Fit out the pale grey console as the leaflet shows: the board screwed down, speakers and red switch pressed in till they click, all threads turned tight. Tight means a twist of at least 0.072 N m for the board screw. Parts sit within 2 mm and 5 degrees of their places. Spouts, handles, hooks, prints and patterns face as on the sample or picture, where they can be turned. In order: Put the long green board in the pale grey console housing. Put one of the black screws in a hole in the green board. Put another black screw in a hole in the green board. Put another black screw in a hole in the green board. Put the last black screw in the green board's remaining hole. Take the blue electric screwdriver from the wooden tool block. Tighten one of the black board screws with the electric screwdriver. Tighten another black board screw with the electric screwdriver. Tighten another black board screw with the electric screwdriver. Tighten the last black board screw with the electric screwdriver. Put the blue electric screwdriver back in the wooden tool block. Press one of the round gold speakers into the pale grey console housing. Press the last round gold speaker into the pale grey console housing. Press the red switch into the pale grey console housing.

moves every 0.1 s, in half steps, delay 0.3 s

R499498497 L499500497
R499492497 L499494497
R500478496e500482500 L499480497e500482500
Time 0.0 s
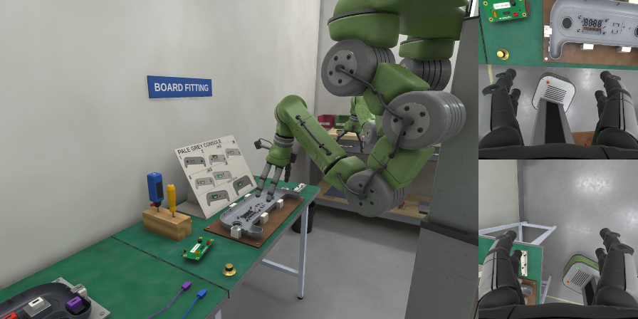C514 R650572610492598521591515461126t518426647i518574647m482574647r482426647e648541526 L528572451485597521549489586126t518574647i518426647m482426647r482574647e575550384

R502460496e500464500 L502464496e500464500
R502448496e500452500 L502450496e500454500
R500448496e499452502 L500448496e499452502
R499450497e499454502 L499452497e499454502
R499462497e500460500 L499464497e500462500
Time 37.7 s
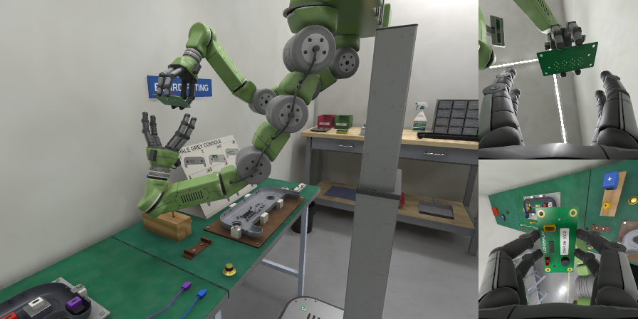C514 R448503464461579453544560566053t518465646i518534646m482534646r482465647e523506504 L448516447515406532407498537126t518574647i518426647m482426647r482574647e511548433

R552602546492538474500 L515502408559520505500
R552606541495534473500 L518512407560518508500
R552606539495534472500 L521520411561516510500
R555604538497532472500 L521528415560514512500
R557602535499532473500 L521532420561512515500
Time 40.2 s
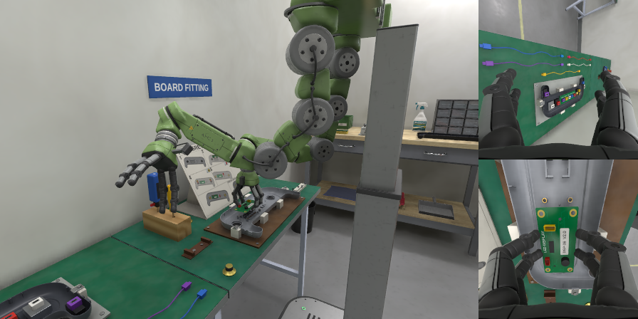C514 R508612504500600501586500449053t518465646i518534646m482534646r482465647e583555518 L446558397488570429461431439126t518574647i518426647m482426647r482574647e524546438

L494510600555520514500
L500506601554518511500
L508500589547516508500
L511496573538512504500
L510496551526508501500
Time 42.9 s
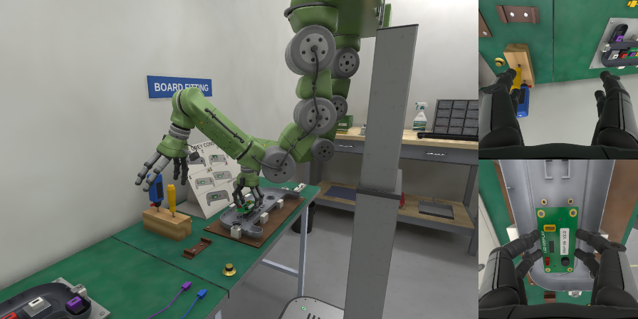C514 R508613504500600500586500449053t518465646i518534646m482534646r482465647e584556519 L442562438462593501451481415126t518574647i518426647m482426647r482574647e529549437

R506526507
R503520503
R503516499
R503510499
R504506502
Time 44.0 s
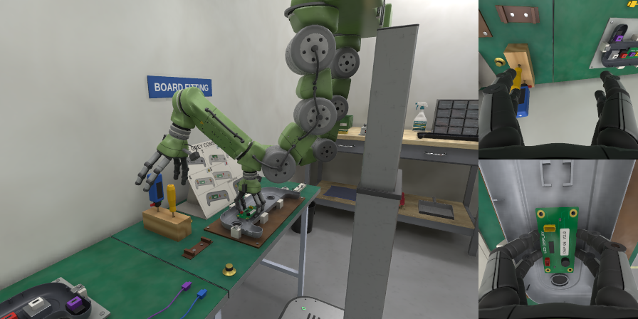C514 R510621507499600500586501448053t518465646i518534646m482534646r482466646e587556519 L442562438462593501451481415126t518574647i518426647m482426647r482574647e529549437

Ri500501500m500501500r500499500
Rt500499500i500501500m500501500r500499500
R502502501t500498500i500502500m500502500r500498500
Rt500497500i500503500m500503500r500498500
Rt500496500i500505500m500505500r500496500
Ri500505500r500495500
Ri500504500r500495499
Ri500503500
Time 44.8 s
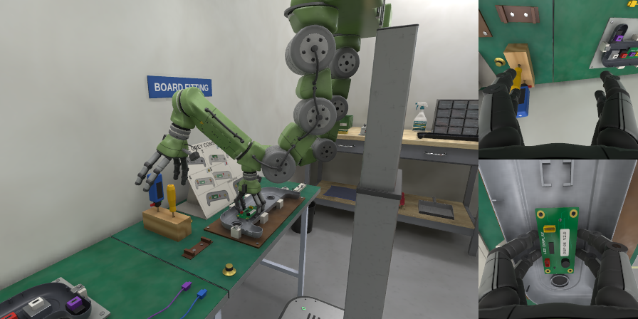C514 R510621507499600500586501448059t518462646i518537646m482537646r482463647e587556519 L442562438462593501451481415126t518574647i518426647m482426647r482574647e529549437

Rr500499500
Rr500501500
hold
Ri500499500
hold
R502496501 Lt500494500i500506500m500506500r500494500
R502492501 Lt500489500i500511500m500511500r500489500
R502480501 Lt500489500i500511500m500511500r500489500
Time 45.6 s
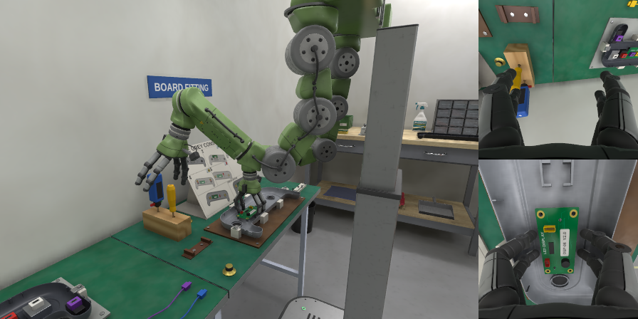C514 R510621507500600500586500448067t518459646i518542646m482541646r482459646e587556519 L442562438462593501451481415126t518574647i518426647m482426647r482574647e529549437

R504464500 Lt500491499i500511499m500511499r500490499
R510450507 Lt500494500i500511500m500511500r500489500
R520440520500502500500 Lt500495500i500511500m500511500r500489500
R531448534498504499500 Lt500494500i500512500m500512500r500488500
R536466541497504501500 Lt500493500i500511500m500511500r500489500
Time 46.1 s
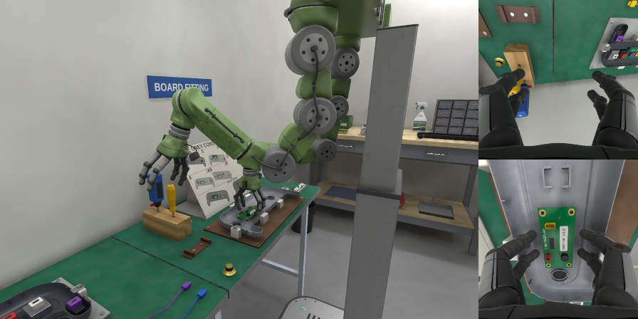C514 R510616507499600500586501448066t518459646i518541646m482541646r482459646e587556520 L442562438462593501451481415102t518560647i518442647m482441647r482559647e529549437

R535490538500504500500 Lt500492500i500511500m500511500r500489500
R524504524 Lt500492500i500505500m500505500r500495500
R512510512 Lt500491500i500504500m500504500r500496500
R505506504500500500500 Lt500491500
Lt500495499i500514498m500514498r500486498
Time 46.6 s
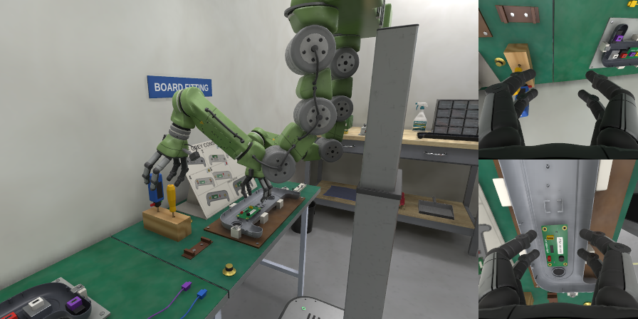C514 R518607516499600499584501445066t518459646i518541646m482541646r482459646e594557521 L443562438462593501451481415075t518549647i518458647m482458647r482542647e529549437

Lt500499500i500501500m500501500r500499500
Lt500499500
Rt500498501i500501501m500502501r500499501
Rt500490502i500509502m500510502r500491502
Rt500479502i500521502m500521502r500479502
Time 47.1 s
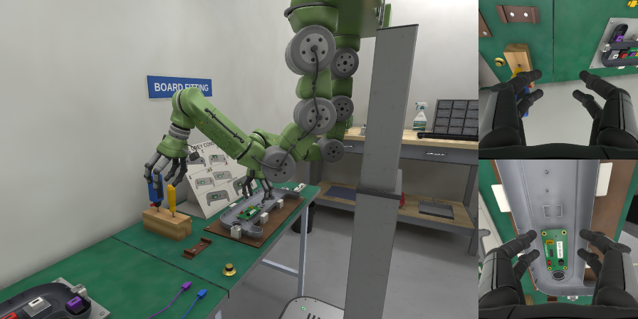C514 R518608517499600499584500445066t518459646i518541646m482541646r482459646e595557521 L442562438462593501451481415059t518541647i518465646m482465646r482535646e529549437

Rt500475501i500527500m500527500r500472500
Rt500479498i500523498m500523498r500477498
Rt500487498
Rt500493498
Rt500498499
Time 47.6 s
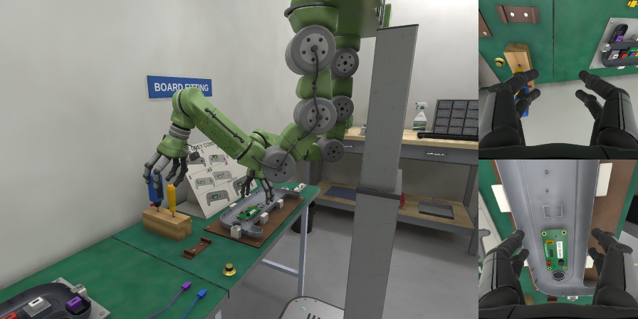C514 R518608517499600499584501445115t518434649i518565648m482566649r482434648e595557521 L442562438462593501451481415062t518539647i518461647m482461647r482539647e529549437

hold
R504498502t500507500i500495500m500494500r500506500
R506500505t500513500i500489500m500489500r500511500
R511500509t500512500i500489500m500489500r500512500
R517498516500502500500t500509500i500489500m500490500r500511500
